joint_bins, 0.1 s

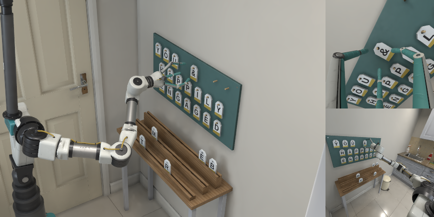R joints 83 33 -58 96 6 -59 -120, 885 -157 553, 100 4 -1, -1 0 -100, 80, tips 0 -46 200, 41 23 200, -40 23 200. Torso joints 258. Base. Camera -221 -1791 1536, 44 73 -52, 86 -51 1

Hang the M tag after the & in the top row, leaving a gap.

121 127 126 133 120 125 133 118 128 128 128 128 128 128 128 128 128 128 128 128 128
